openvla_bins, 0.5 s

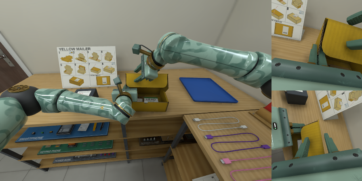R 5 -74 448, -51 27 82, 0 -95 31, 44. L -50 -21 500, -1 -44 90, 100 -3 0, 2. Base. Head 0 37. Camera 411, 0 -80 -60

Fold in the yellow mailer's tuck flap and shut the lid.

128 128 128 128 128 128 101 128 128 128 129 129 128 70 128 128 128 128 128
